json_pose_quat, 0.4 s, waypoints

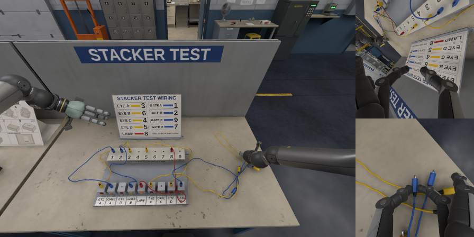R 570 -429 22, 53 -24 -81, -46 -89 -3, 8, tips 0 -13 144, 23 83 143, 0 12 146, -23 94 136. L 615 364 314, 22 -72 -65, 61 62 -49, 23, tips 0 21 145, 23 -102 129, 0 -19 147, -23 -99 133. Base. Head 0 45. Camera 136 1 790, 70 0 -71, 0 -100 0
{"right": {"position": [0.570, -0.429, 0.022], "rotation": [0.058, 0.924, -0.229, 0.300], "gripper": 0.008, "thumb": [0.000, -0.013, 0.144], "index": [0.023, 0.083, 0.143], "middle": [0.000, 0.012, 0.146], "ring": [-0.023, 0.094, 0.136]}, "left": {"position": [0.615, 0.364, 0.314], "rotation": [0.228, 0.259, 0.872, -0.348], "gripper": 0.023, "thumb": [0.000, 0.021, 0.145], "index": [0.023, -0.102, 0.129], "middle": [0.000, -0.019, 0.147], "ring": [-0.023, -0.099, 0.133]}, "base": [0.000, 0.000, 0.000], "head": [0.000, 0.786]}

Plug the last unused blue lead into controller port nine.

{"right": {"position": [0.572, -0.388, 0.065], "rotation": [-0.033, 0.909, -0.306, 0.282], "gripper": 0.000, "thumb": [0.000, -0.006, 0.142], "index": [0.023, 0.078, 0.145], "middle": [0.000, 0.001, 0.141], "ring": [-0.023, 0.088, 0.140]}, "left": {"middle": [0.000, -0.020, 0.147], "ring": [-0.023, -0.102, 0.129]}}
